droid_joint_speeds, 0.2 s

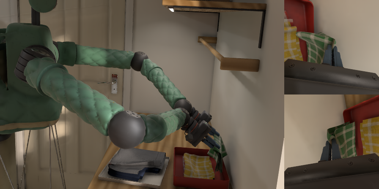R joints 69 55 -87 111 17 -76 2, 855 -340 968, 76 -31 -57, -53 22 -82, 5. L joints 86 13 -107 89 26 -51 -5, 917 -190 969, 76 -31 -57, 53 -23 82, 4. Torso joints 753. Base. Camera 250 -1641 1529, 19 95 -23, 98 -18 5

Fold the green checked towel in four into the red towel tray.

[-0.01, 0.00, 0.00, 0.00, -0.01, 0.00, 0.01, 0.94, -0.01, 0.00, 0.00, 0.00, -0.01, 0.00, 0.01, 0.95, 0.000, 0.000, 0.000, 0.00]
